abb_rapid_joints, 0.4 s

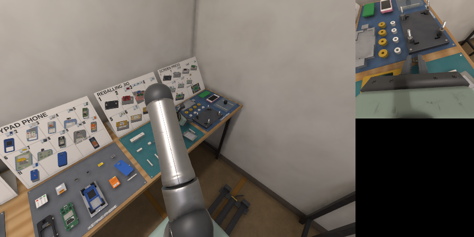R joints 25 54 -11 92 -77 44 -44, 475 -481 28, -17 -80 -57, -98 21 0, 15. Torso joints 511. Base. Camera -7 92 707, 54 -51 -67, -69 -72 0
MoveAbsJ [24.9,54.1,-10.8,92.4,-77.1,44.1,-44.1], vmax, fine, tool0;
g_MoveTo 15.3;
Set_torso [510.9];
Set_base [0.0,0.0,0.0];

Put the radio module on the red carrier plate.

MoveAbsJ [24.4,60.8,-4.5,74.4,-50.4,74.3,-46.0], vmax, fine, tool0;
g_MoveTo 11.4;
